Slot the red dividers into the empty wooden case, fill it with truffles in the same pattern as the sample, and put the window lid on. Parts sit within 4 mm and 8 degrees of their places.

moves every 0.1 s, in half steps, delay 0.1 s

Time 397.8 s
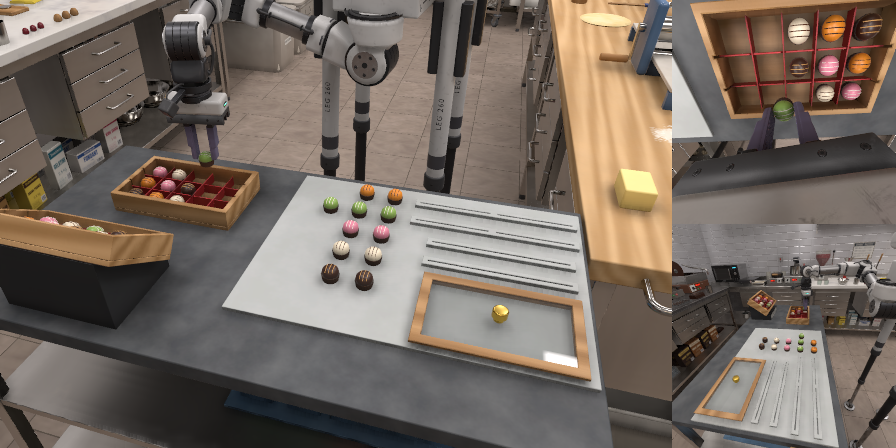C536 R430633494501600500402501519028e437576582

R485512505
hold
R500500500500500502500
hold
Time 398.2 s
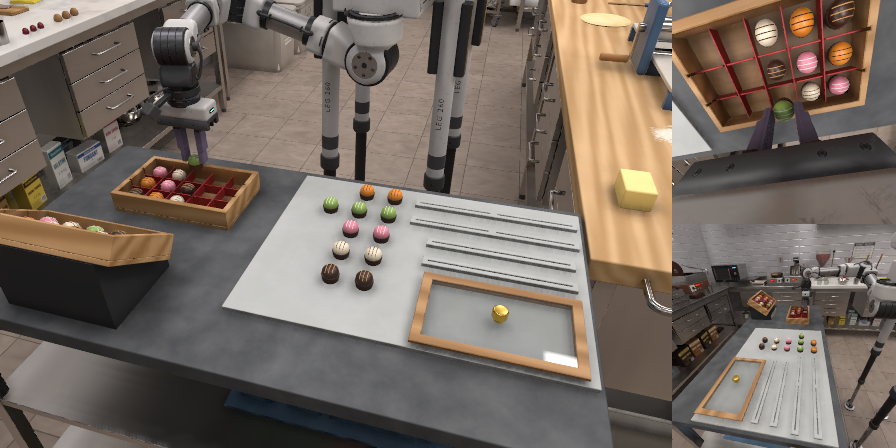C536 R427635495500600500404500527028e437576583

hold
hold
R500510500
R502520500
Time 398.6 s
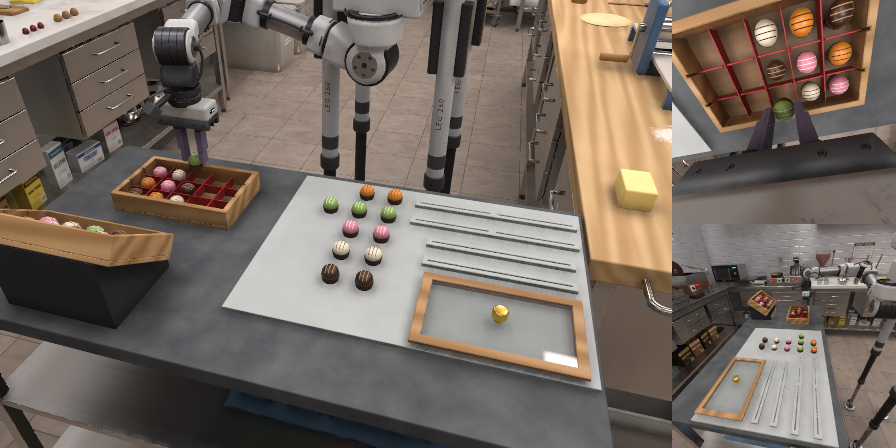C536 R427635495500600500404500527028e437576583

R502532500
R500540498
R500534498
R500520500
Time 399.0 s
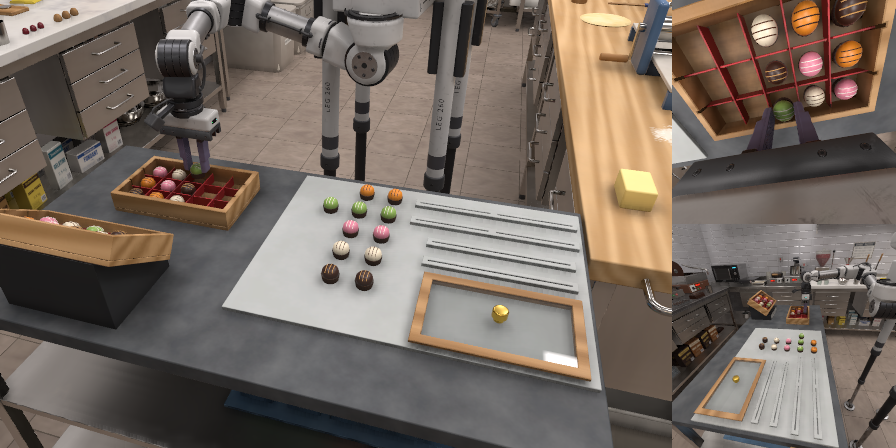C536 R427641495500600500404500527028e436579583

hold
R500502500500500500510
R500500500500500500504
hold
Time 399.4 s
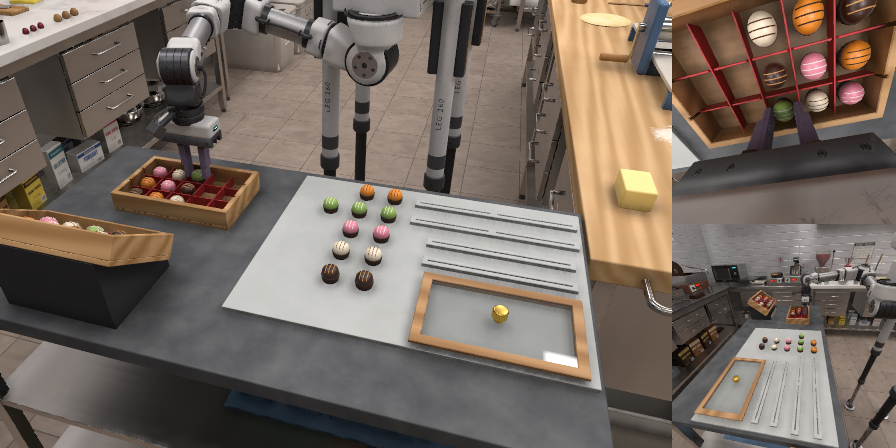C536 R427644495500600500404500527028e436580583

hold
hold
hold
hold
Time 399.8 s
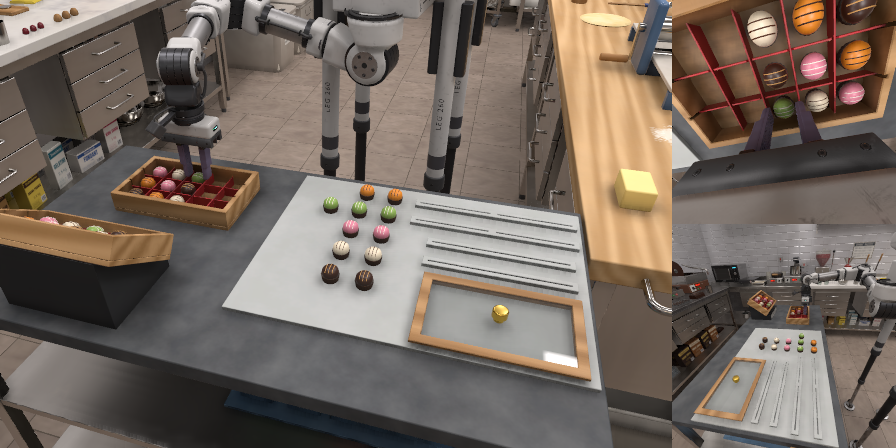C536 R427644495500600500404500527032e436580583

hold
R500486500
R505470497500498500500
R531458483500486498500
R560454466500472498509
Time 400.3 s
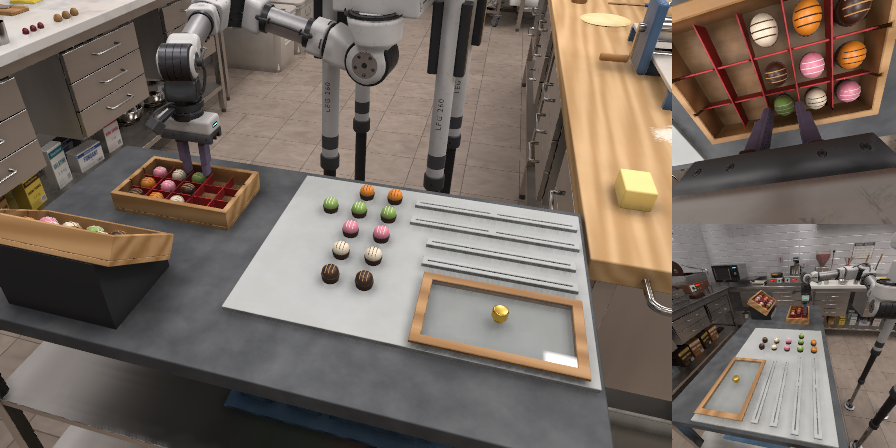C536 R428641494500600500404500527032e436579583

R586466452500456500500
R602482444500444500500
R608492441500438500500
R608496441500436500500
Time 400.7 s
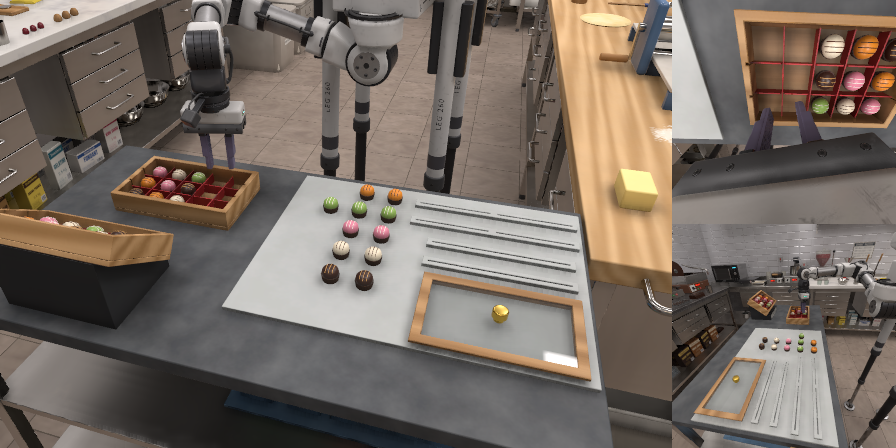C536 R448633483500600500401500490041e434575569

R608498443500438498500
R608500443502438498500
R608502441500438498500
R608502441500438498500
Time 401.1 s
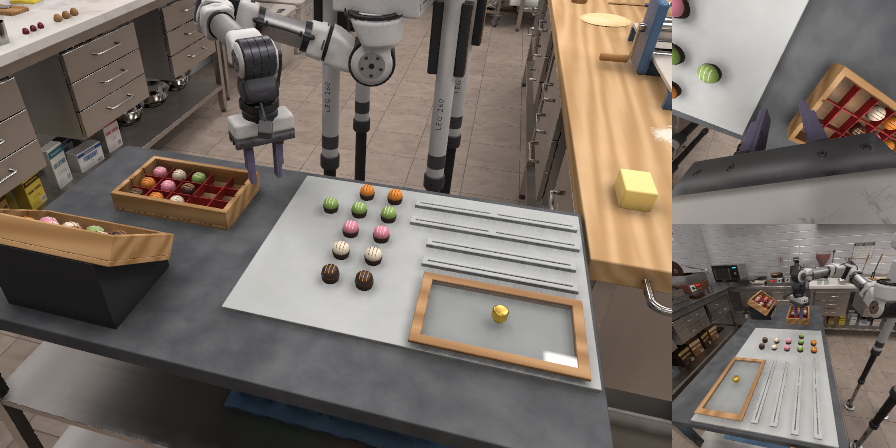C536 R469633472500600501414500450041e434576554

R608504441500438500500
R606508444500440500500
R601514447500442498500
R588520454500448498500
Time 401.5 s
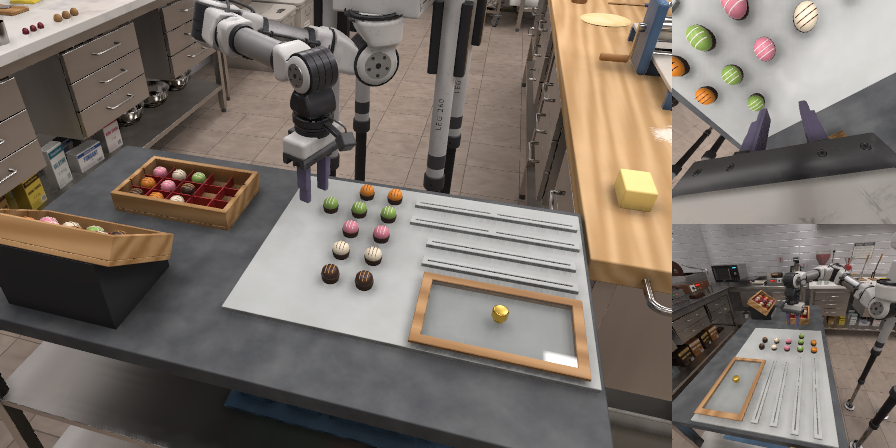C536 R492634460499600501446500416041e439577530

R559524469500464498500
R531524483498480498500
R511514493
hold
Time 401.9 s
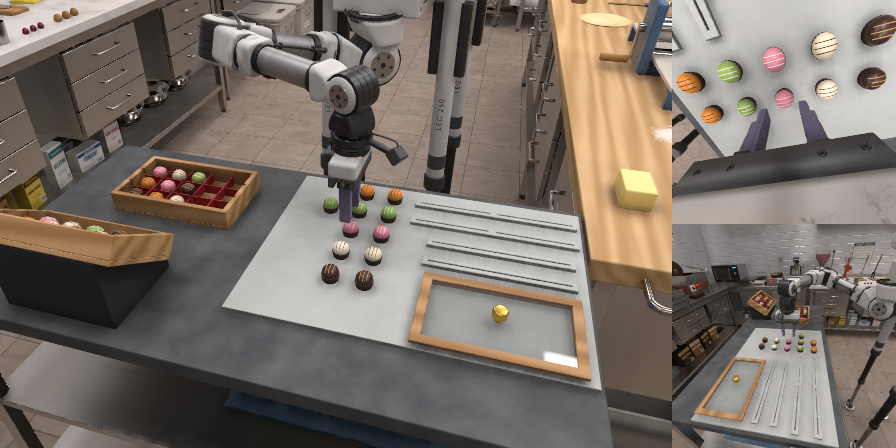C536 R506639452500600500473500404041e444581516

R500500500500500500500
R500500500
hold
hold
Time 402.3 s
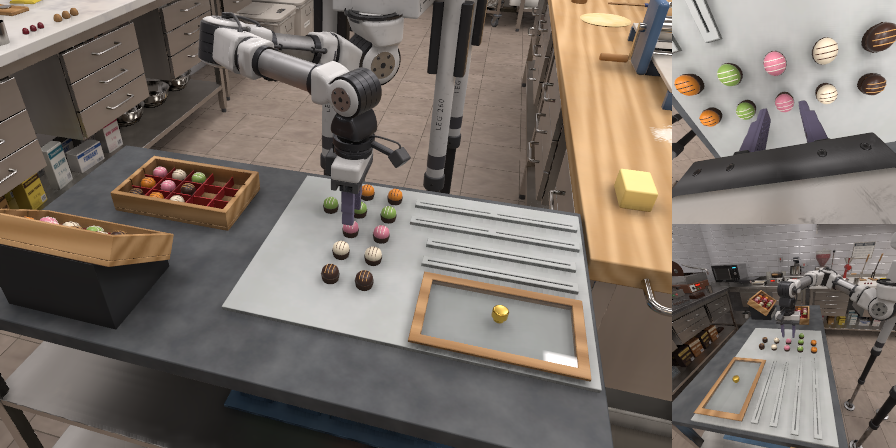C536 R506639452500600500473500404041e444581516

hold
R500512500500500500495
R498524500
R498530500
R498528498
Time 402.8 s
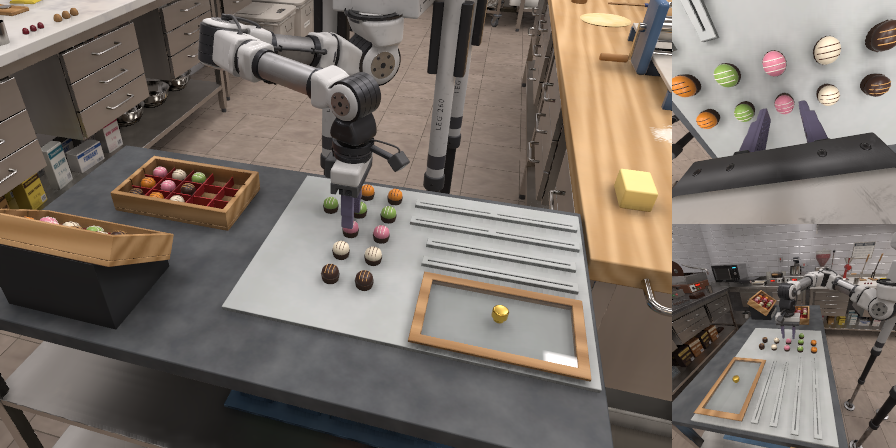C536 R506642452500600500473500404040e444582516

R500516500
hold
R500500500
R500500500500500500490
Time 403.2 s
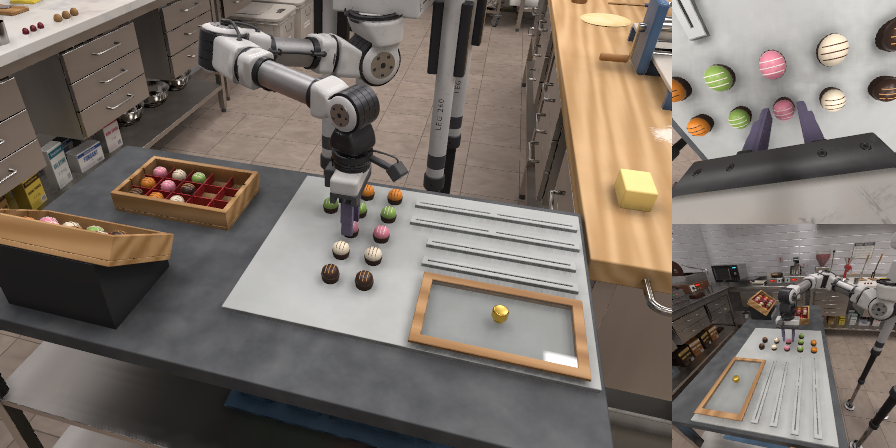C536 R506645452500600500473500404036e443584515

hold
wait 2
R500500500500500500495
hold
hold
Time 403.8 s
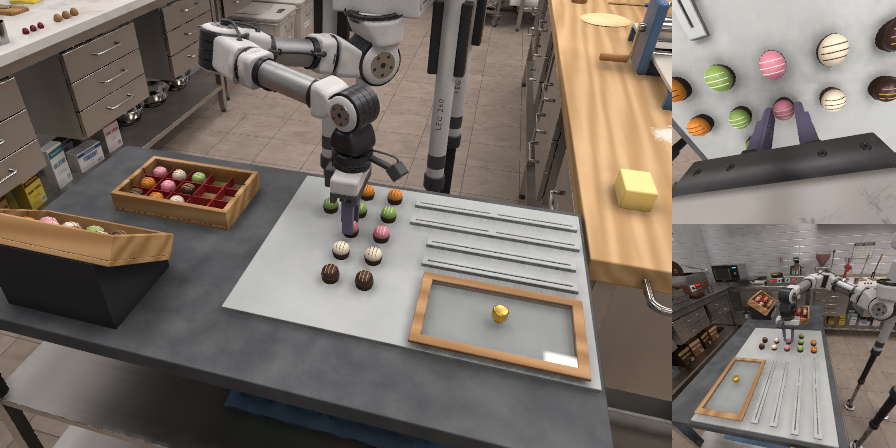C536 R506645452500600500473500404028e443584515

R500484500
R496466501500502500500
R475450506500512500500
R449440511500524500500
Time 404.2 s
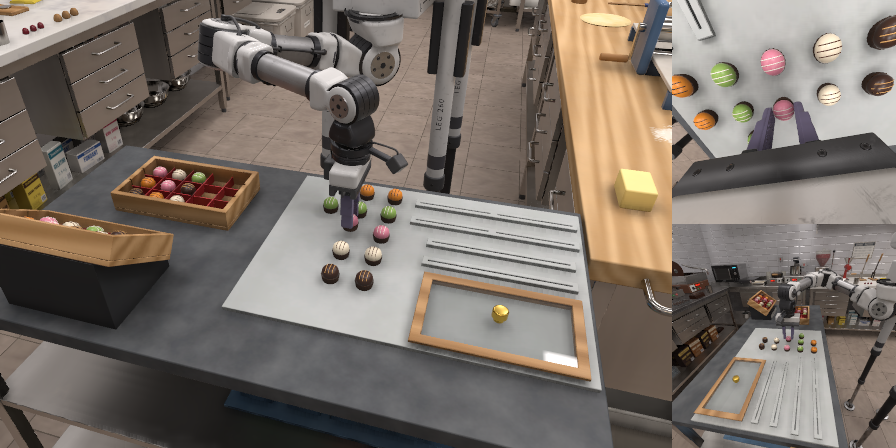C536 R505641452500600500471500404028e444582516

R424450517500540500500
R411468522500554500500
R403482524500562502500
R401488524500562502500
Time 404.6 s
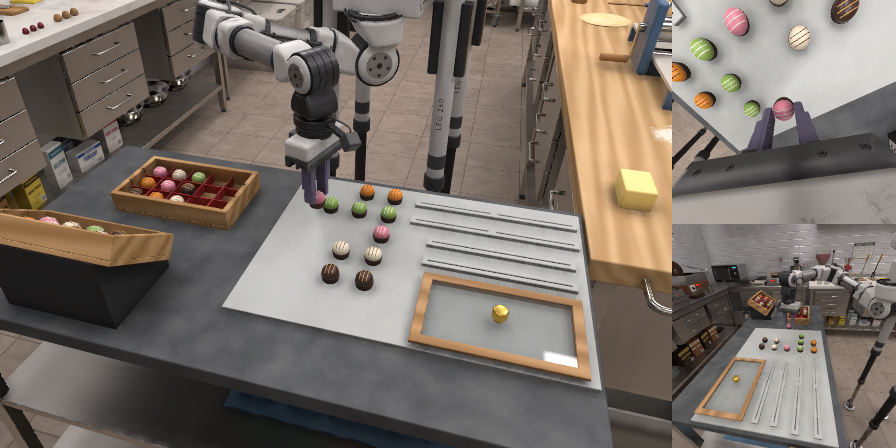C536 R488631456500600500441500419028e439577529

R400494522500562500500
R400498522500562500500
R401500524500562502500
R401502524500562502500
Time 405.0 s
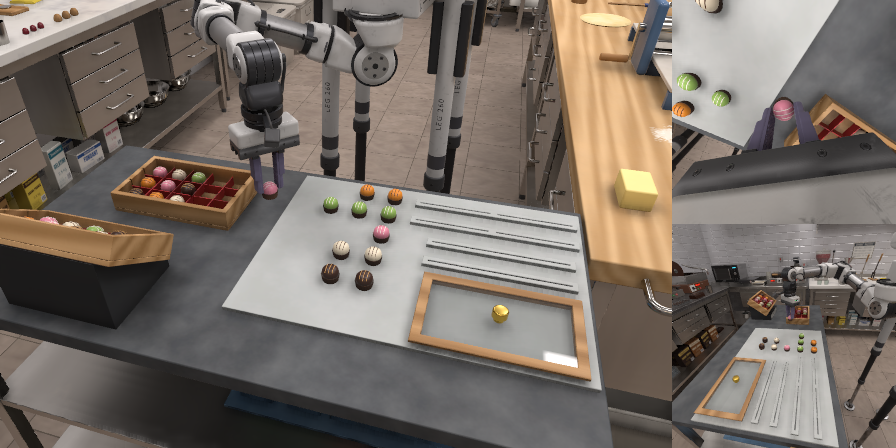C536 R466630461500600500411500455028e436574543

R401504524500562500500
R400504522500562500500
R402508522500560502500
R413512521500556502500
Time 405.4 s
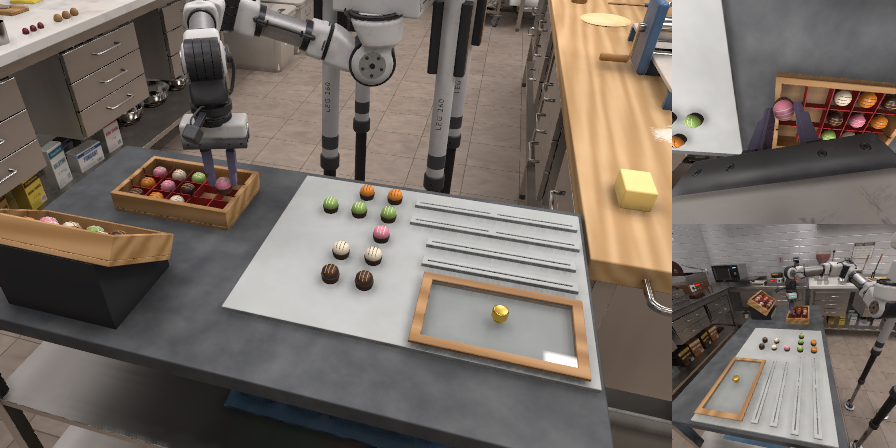C536 R442631467501600500400501507028e435573556

R436516516500540502500
R463518508500522502500
R484512503
R496504501500502500500
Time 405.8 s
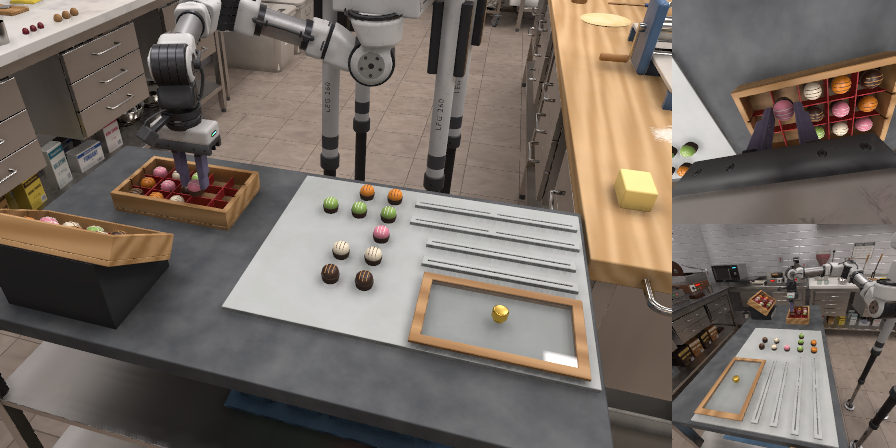C536 R432635469500600500404500527028e434574558

hold
hold
hold
R500508500
R500520500
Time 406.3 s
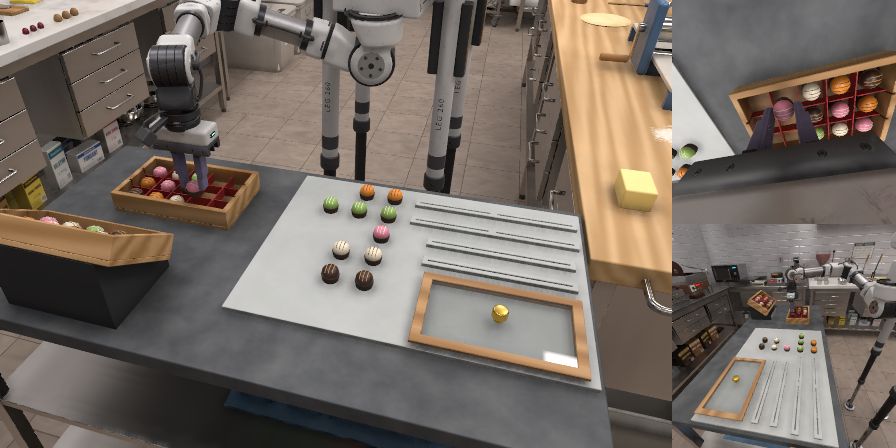C536 R432635469500600500404500528028e434574558

R500534500
R500542500
R498534500
R498518500
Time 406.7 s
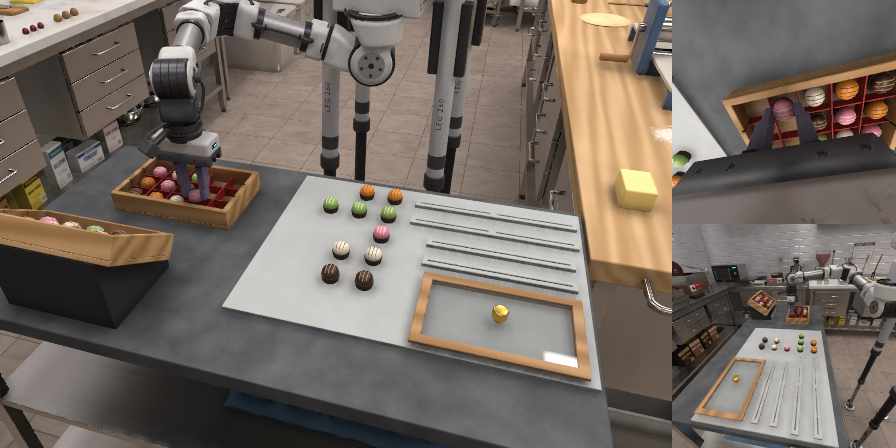C536 R432642469500600500404500527028e433578558

R500508500
R500502500500500500510
R500500500500500500504
hold
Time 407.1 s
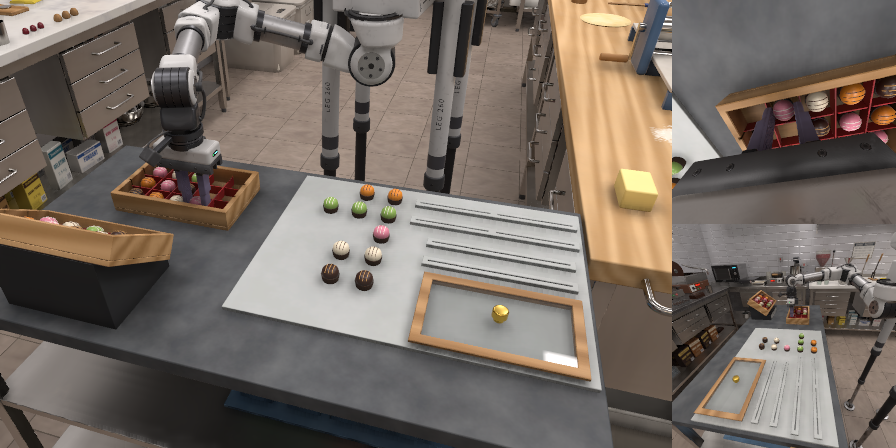C536 R432644469501600500404500527028e433579558

hold
hold
hold
hold
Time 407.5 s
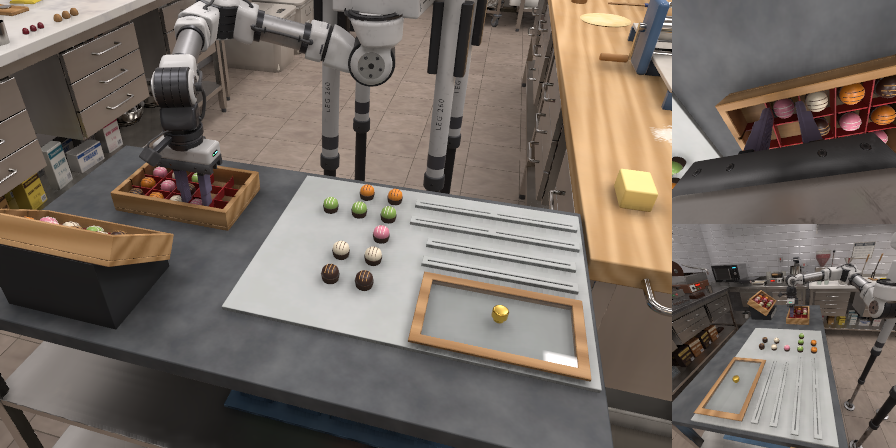C536 R432644469500600500404500527032e433579558

hold
R500486500
R506470499500498500500
R528458488500486500500
R556456473500472500509
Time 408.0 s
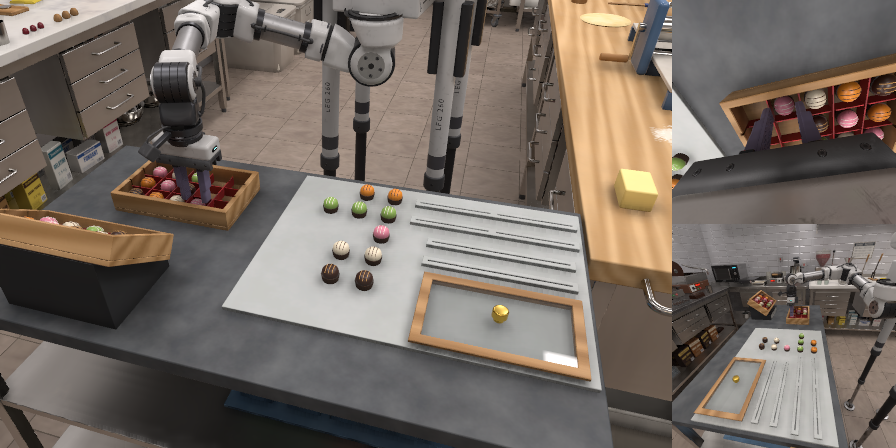C536 R432641469500600500404500527032e433577558

R576468463500456500500
R589482458500444500500
R592492455500440500500
R594496454500438500500
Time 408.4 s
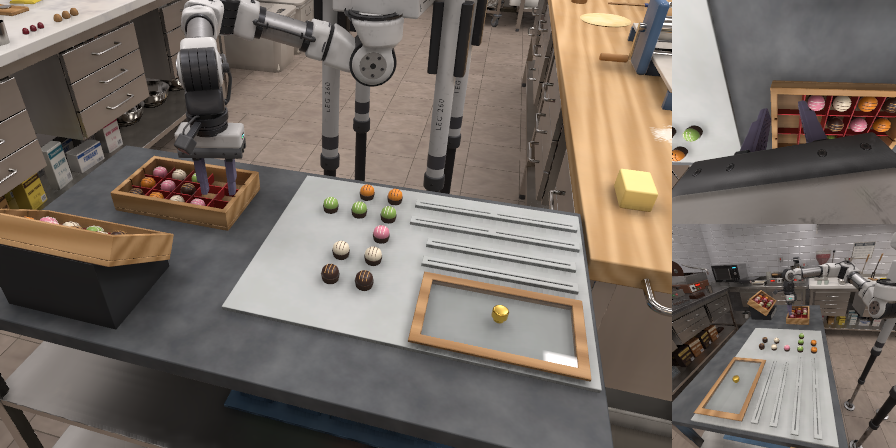C536 R447634462500600500400500496041e435574550

R594498454500438498500
R595500456502438498500
R593502457502438500500
R592502455500440500500
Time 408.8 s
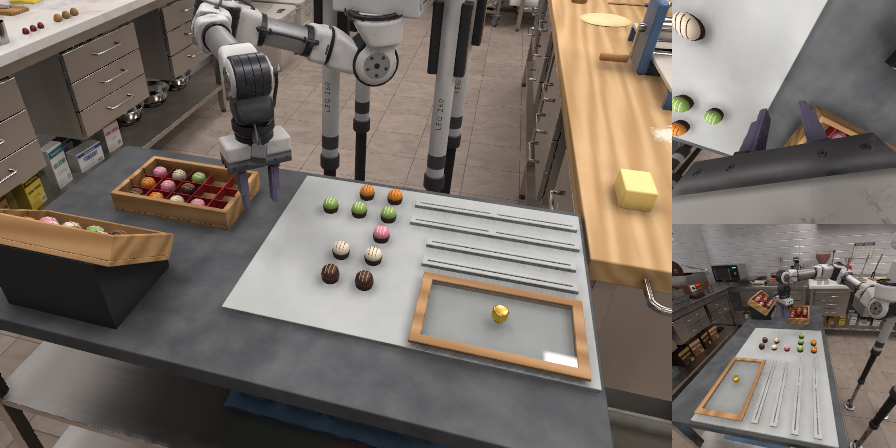C536 R471633451500600501416500446041e438576531

R594504454500440498500
R592506455500440498500
R589514458500440498500
R582520461500446500500
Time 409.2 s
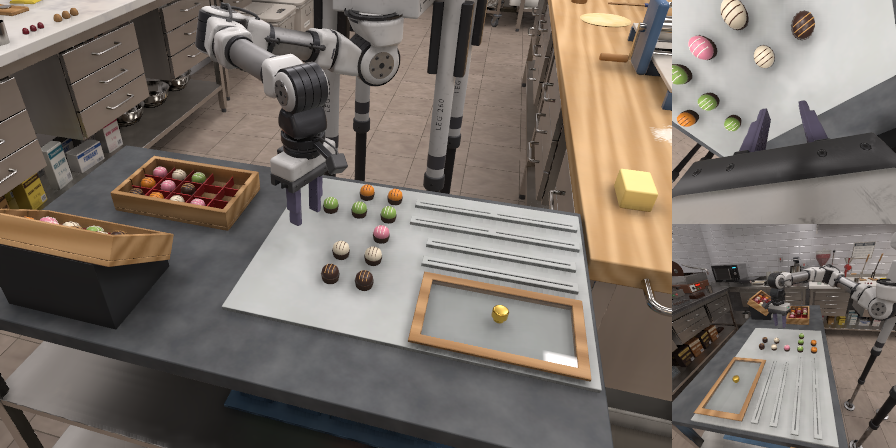C536 R488634442500600501444500417041e443578519

R556524473500462500500
R528524486498480500500
R509516496498492498500
R504504499
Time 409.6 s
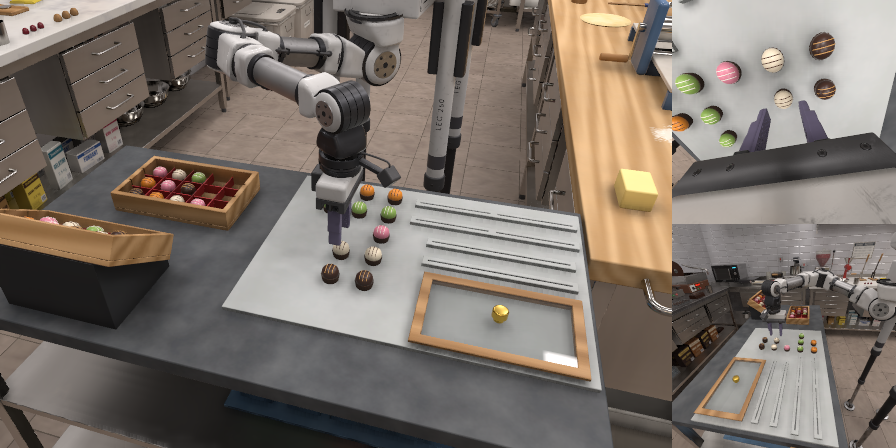C536 R501639436499600500472500404041e449581508

R500500500500500500500
hold
hold
R500498500
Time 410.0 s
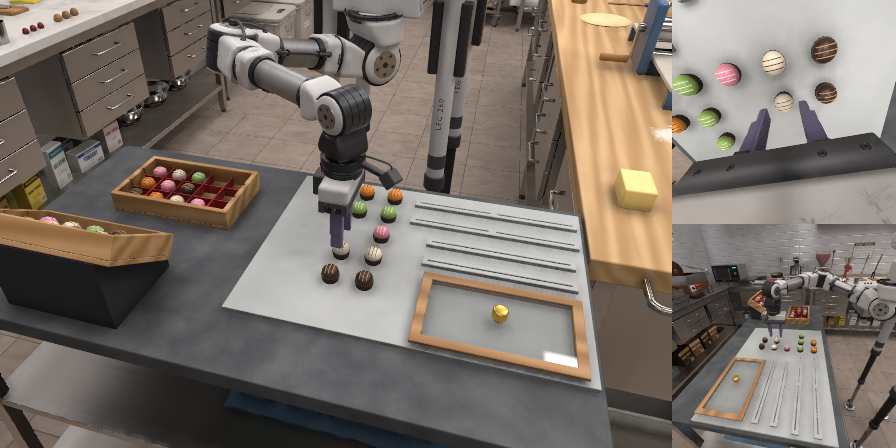C536 R501639436500600500473500404041e449582508

hold
hold
R500512500500500500495
R500524500
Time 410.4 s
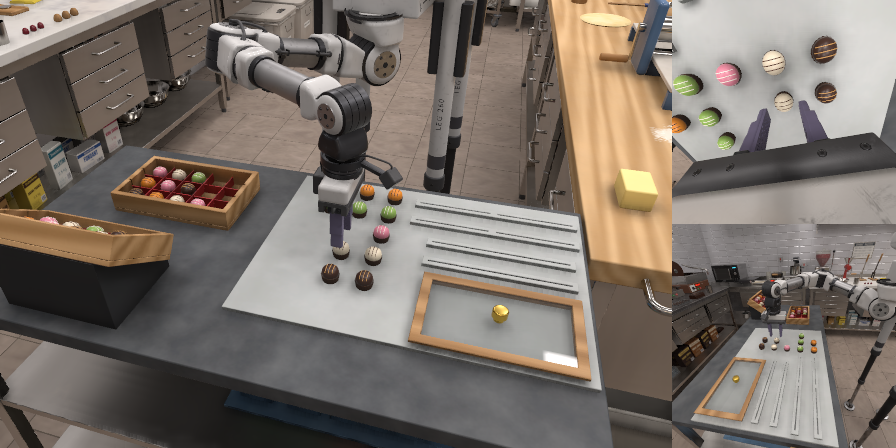C536 R501639436500600500473500404041e449582508

R500530500
R500528500
R500516500
R500504500
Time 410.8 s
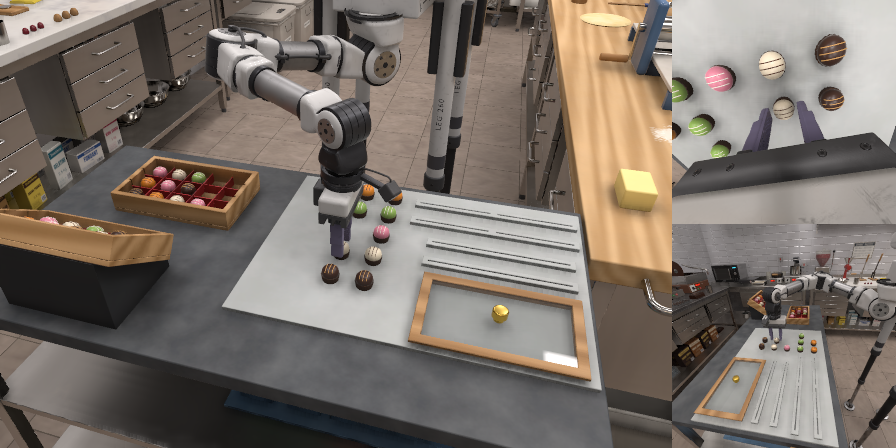C536 R501645436500600500473500404036e448584507

hold
R500500500500500500490
hold
R500500500500500500496
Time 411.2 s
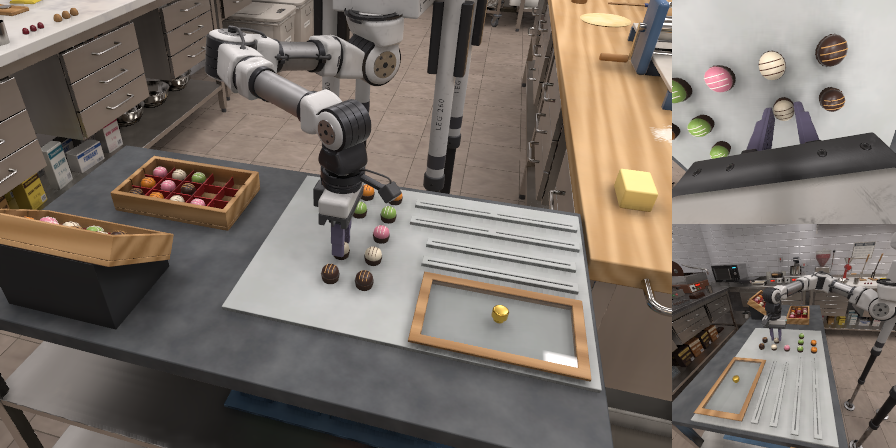C536 R501645436500600500473500404028e448585507

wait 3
R500486500
R497468503500502500500
R477448515500510500500
R454438531500524500500
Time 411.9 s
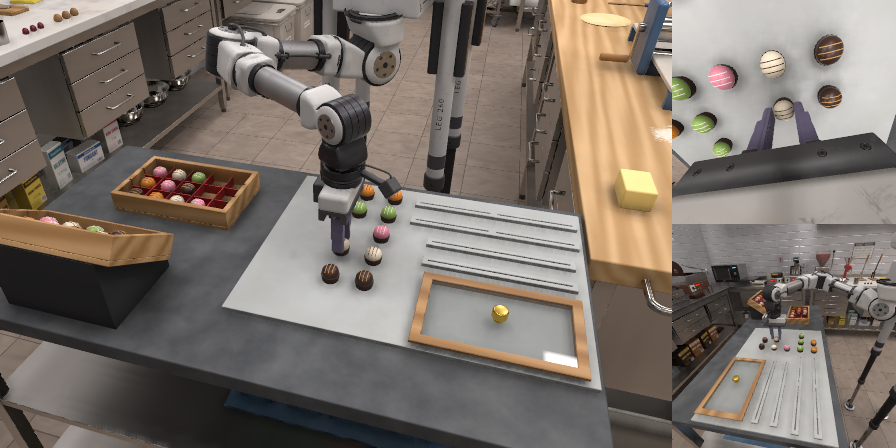C536 R501642436500600500472500404028e448583508

R432448544500542500500
R418468555500556500500e462484578
R413482558500562500500e462490586
R411490559502562500500
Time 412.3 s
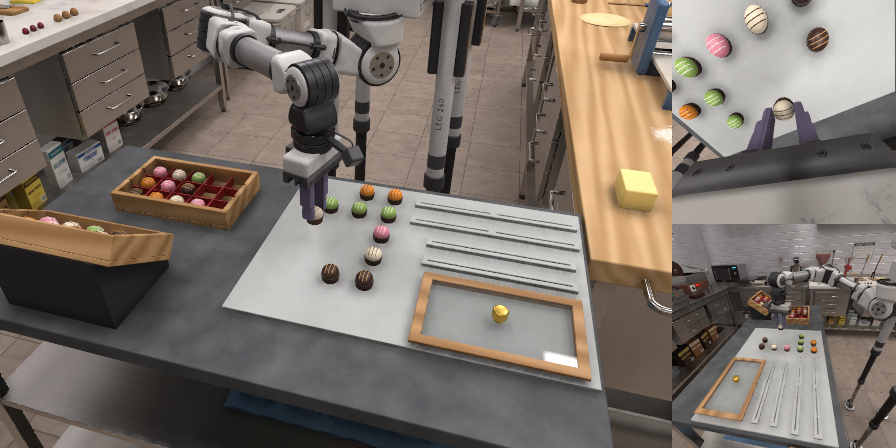C536 R487631445500600500445499416028e442577522

R409496559502562500500
R409498559500562500500
R411500561500562502500
R411500561500562502500
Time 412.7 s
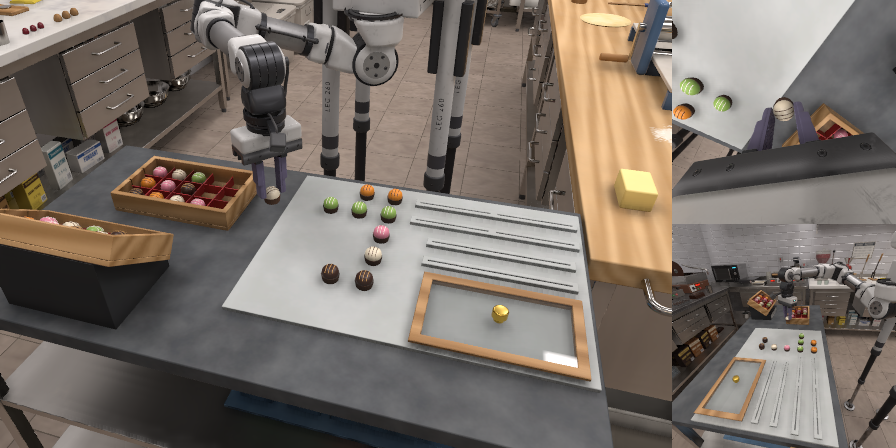C536 R468630458500600500413500451028e436575542

R411502559500562500500
R411506559500562500500
R412510556500560502500
R420512553500554502500
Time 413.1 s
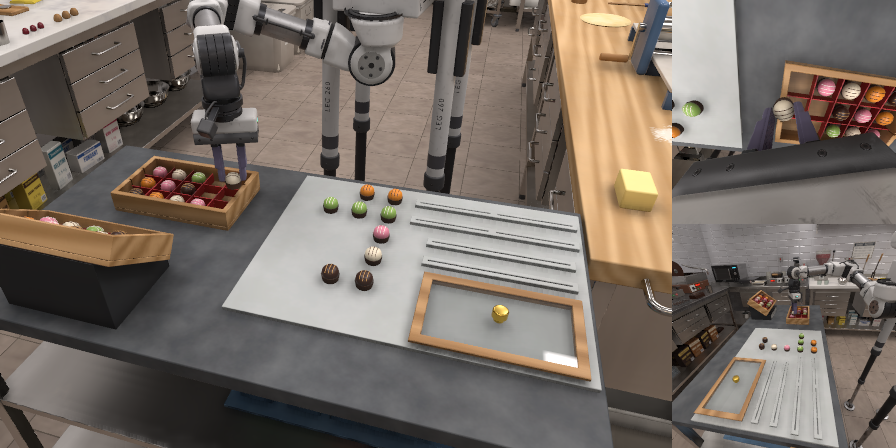C536 R446631473500600500400500502028e435573563

R443516537500538500500
R468518521500522500500
R486512509
hold
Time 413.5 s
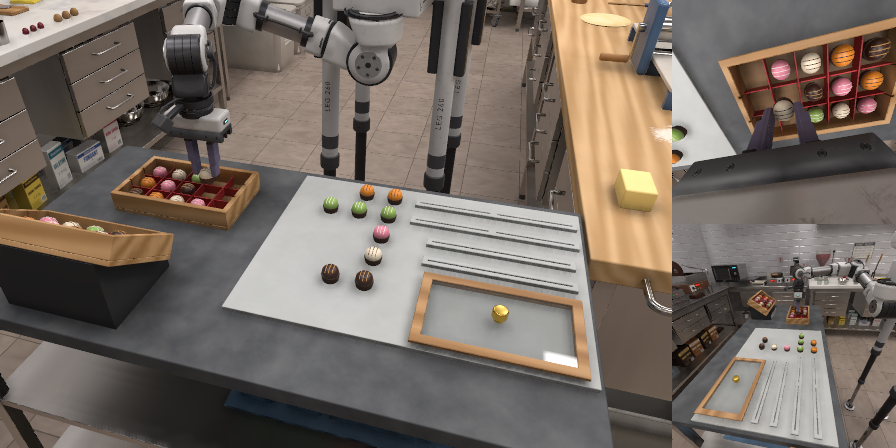C536 R435634480500600500404500527028e435574569

hold
hold
hold
R500510500
R500522500
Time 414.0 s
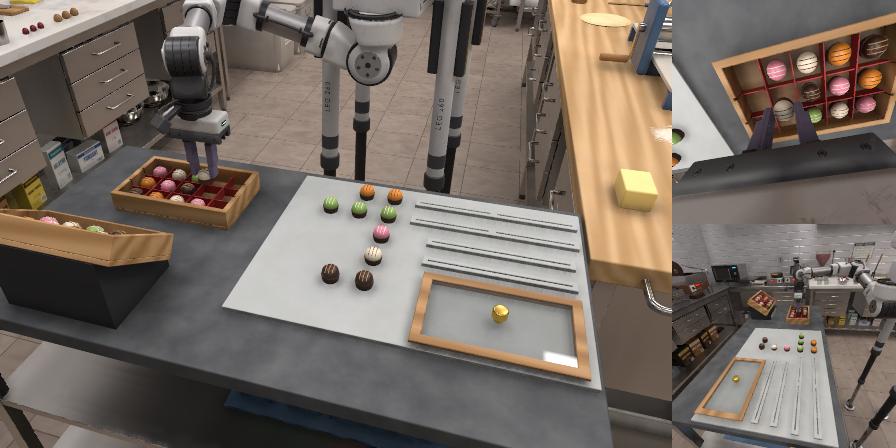C536 R435635480500600500404500527028e435574570

R500534500
R500540500
R500532500
R500520500
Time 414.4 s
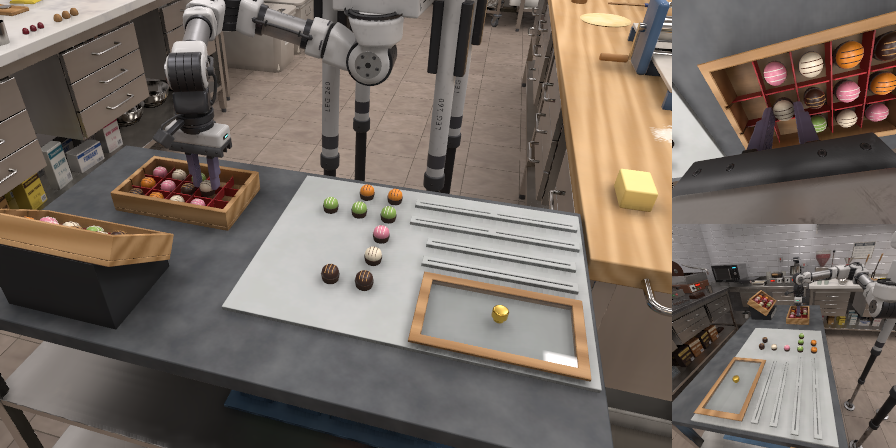C536 R435642481500600500404500527028e434577569

hold
R500502500500500500510
R500500500500500500504
hold
hold
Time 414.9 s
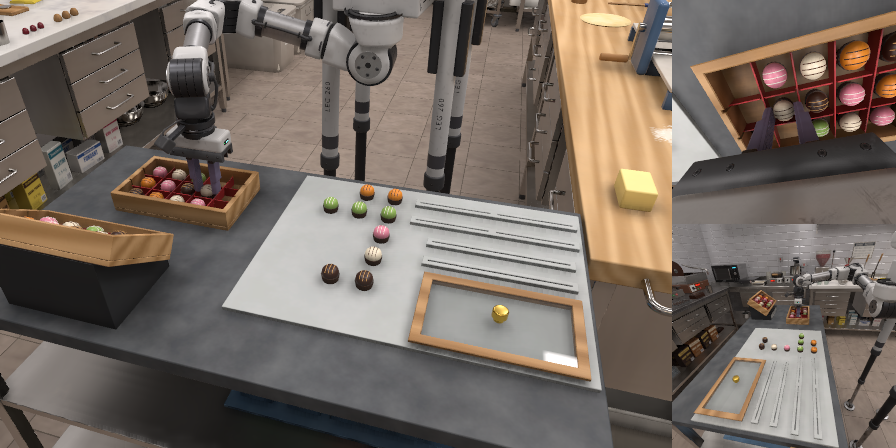C536 R435644480500600500404500527028e433579569

hold
hold
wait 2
R500484500
R505468495500498500500
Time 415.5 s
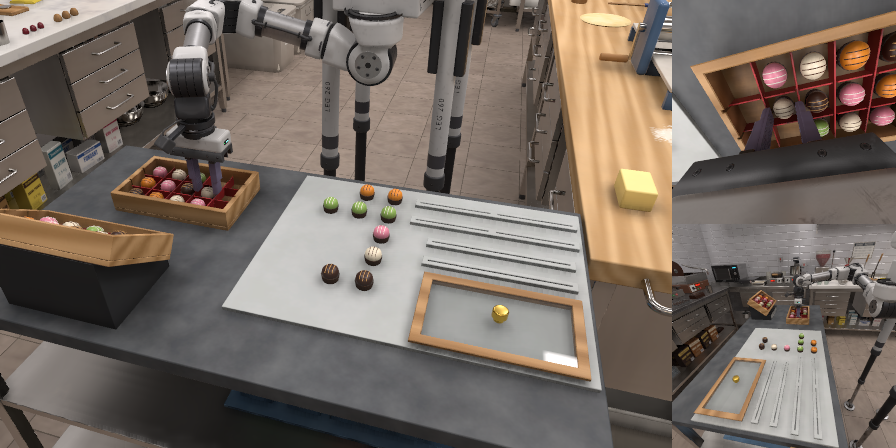C536 R435643480500600500404500527032e434578569

R525458476500486500500
R549456452502472500509
R567468434502456500500
R579482423500444500500
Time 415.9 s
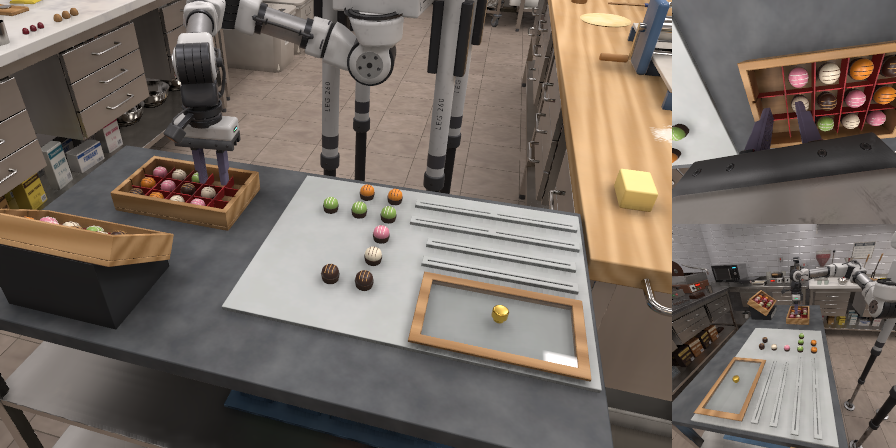C536 R444634471500600500400500507032e434574559

R585492420500438500500
R585496420500438500500
R585498420500438498500
R585500420500438498500
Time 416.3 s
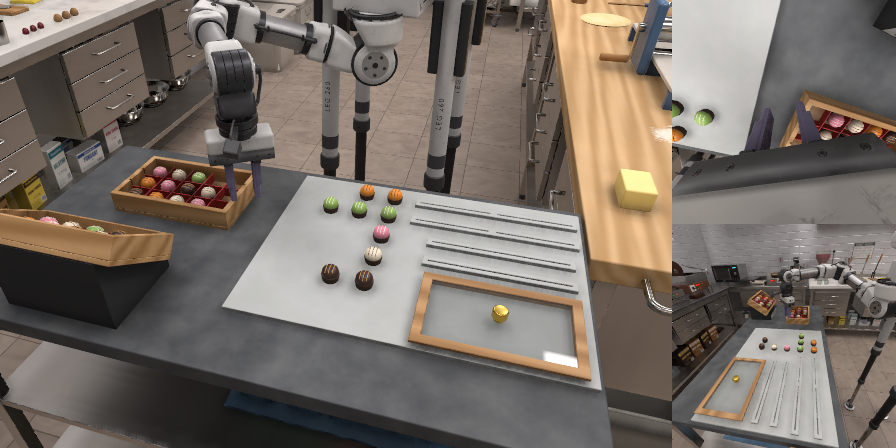C536 R460633456500600501406500466032e435575544

R584502418500438500500
R584502418500438500500
R585504420500440498500
R583508422498440498500
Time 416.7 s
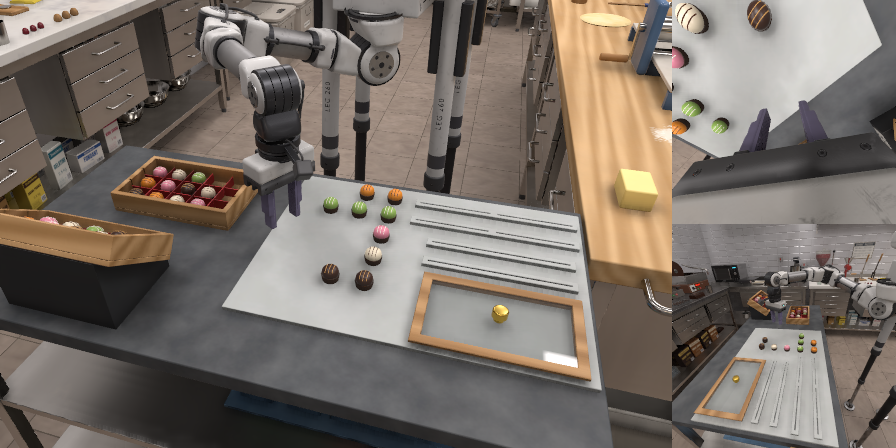C536 R479633438500600501432501427041e442578521

R580514425498442500500
R571520433500448500500
R547524455500464500500
R523524476498480500500
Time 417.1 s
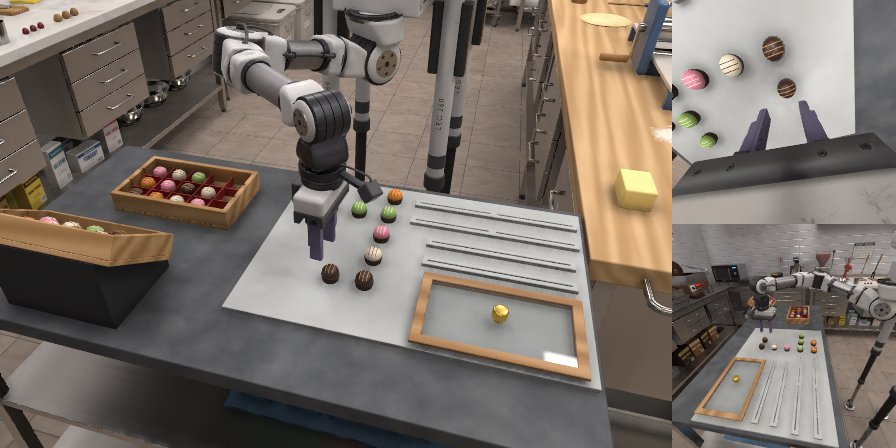C536 R495637422500600501467501406041e453582502

R508514492498492498500
R502504498
hold
hold
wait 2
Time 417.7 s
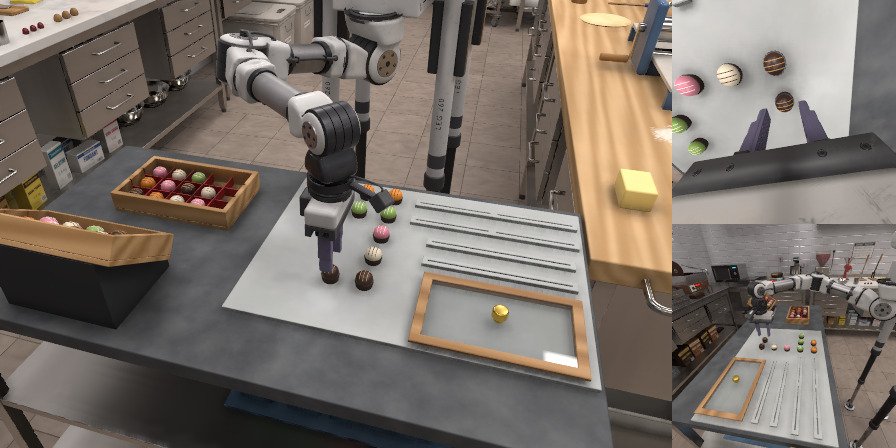C536 R497639421500600500472500404041e455584499

R500512500500500500495
R500524498
R498530498
R500528500
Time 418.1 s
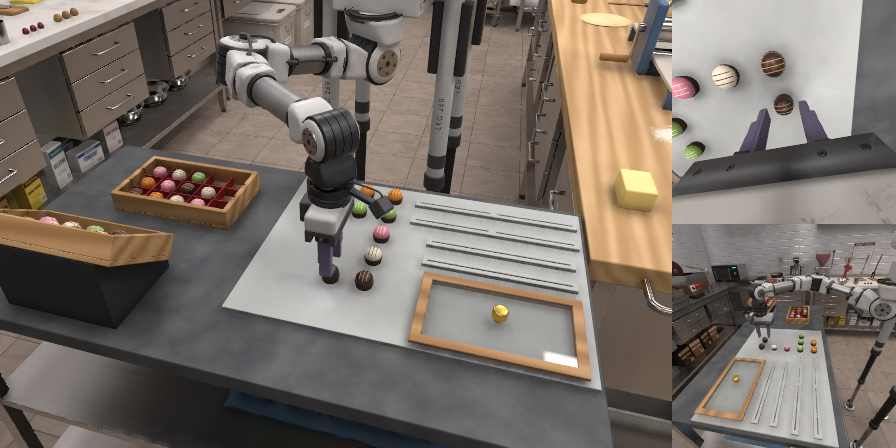C536 R497643420500600500472500404037e455585499

R500516500
R500504500
hold
R500500500500500500490
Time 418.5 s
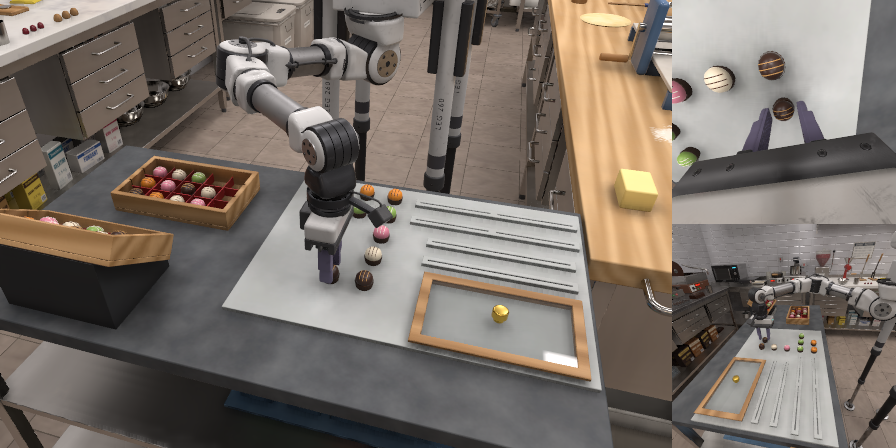C536 R497646420500600500472500404036e455587499

hold
R500500500500500500496
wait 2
R500484500
R497466505
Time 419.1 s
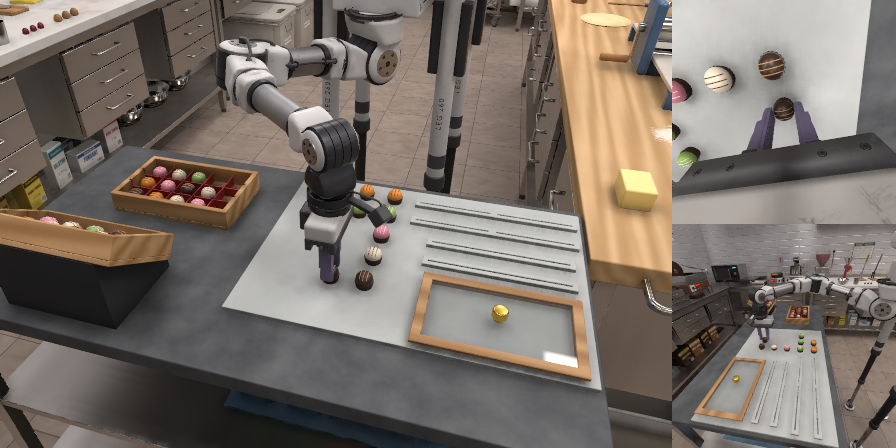C536 R497646420500600500472500404028e455587499

R481446525500510500500
R459438548500524500500
R440448571500542500500
R427466588500558500500
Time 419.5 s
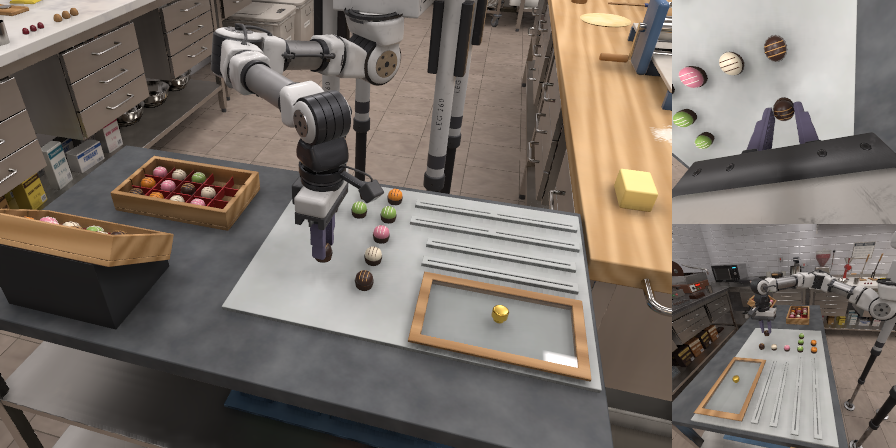C536 R491634428500600500460500408028e448580509

R421482595502564500500
R417492598502564500500
R417498598502564500500
R417500598502564502500
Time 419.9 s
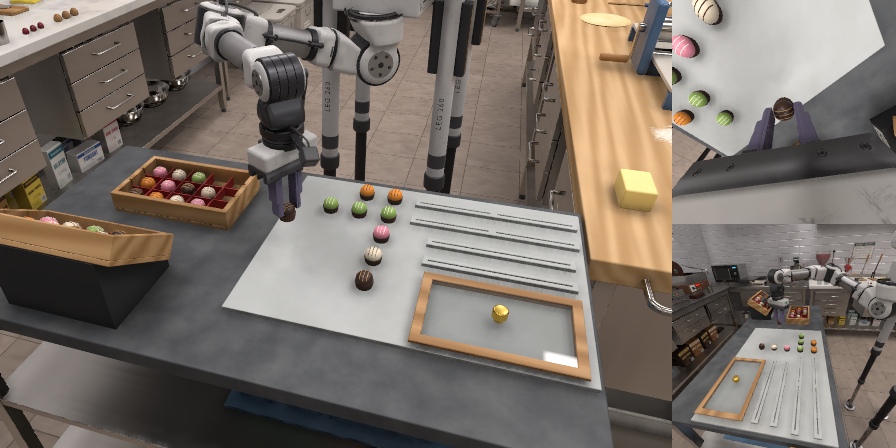C536 R476630446500600500427500432028e440576527

R417500598500564502500
R419500598500564500500
R419502598500562500500
R419506598502562500500e502500612
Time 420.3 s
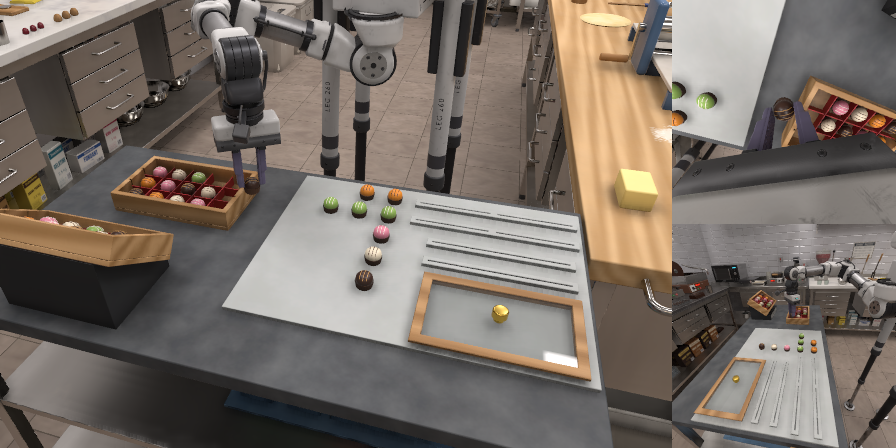C536 R458630467500600499403500474028e435573553

R424510593502560500500
R432514583502552500500
R453516557500536502500
R474518530500520502500
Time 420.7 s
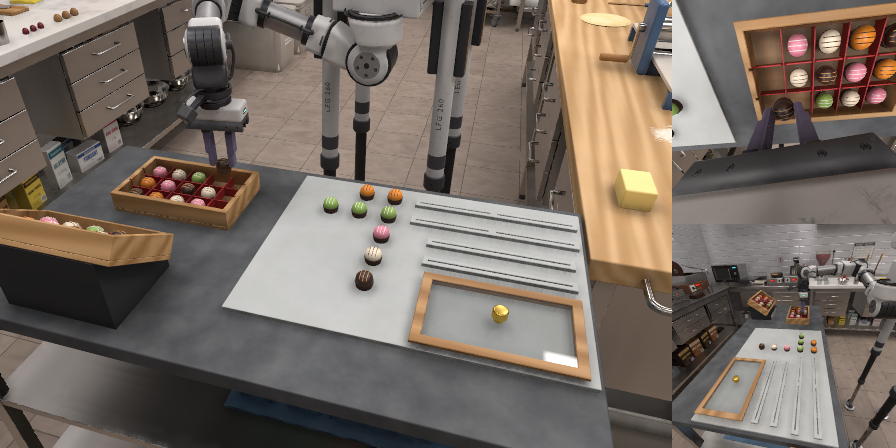C536 R442632487500600500402500518028e436573576

R489512513
R497504503500502500500
hold
R500500500
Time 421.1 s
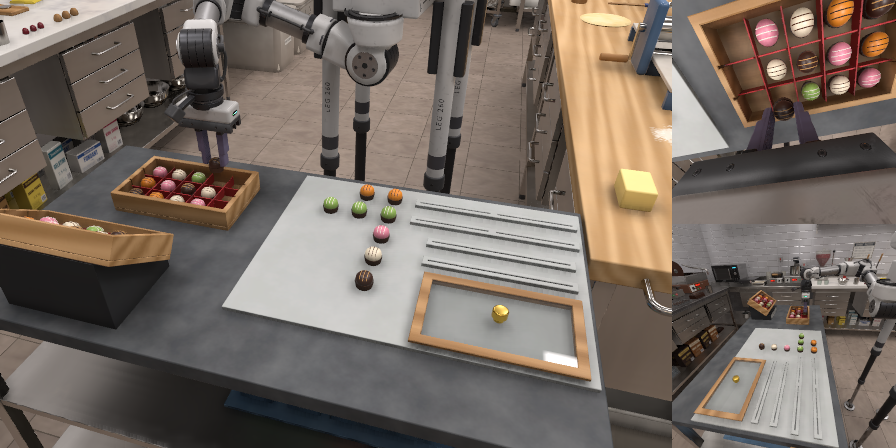C536 R438634492500600500404500527028e437574581

hold
hold
R500510500
R500520500
R500534498
